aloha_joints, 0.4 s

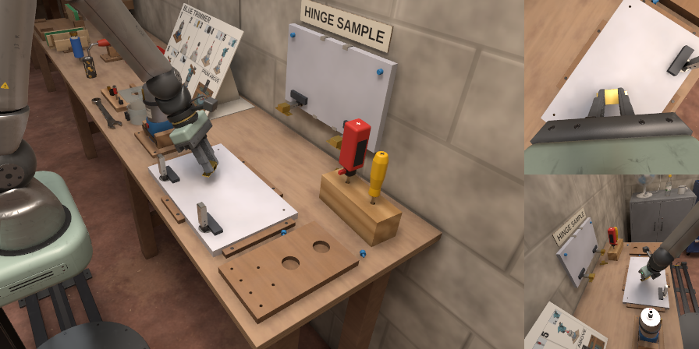R joints -7 15 -1 135 -55 26 106, 449 -36 66, 28 -34 -90, -77 -64 0, 22. Torso joints 450. Camera 90 -778 624, 46 67 -58, 83 -56 1
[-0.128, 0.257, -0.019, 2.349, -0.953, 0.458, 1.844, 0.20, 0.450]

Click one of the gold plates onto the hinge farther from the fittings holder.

[0.253, 0.207, 0.254, 2.258, -0.210, 0.608, 0.849, 0.00, 0.450]
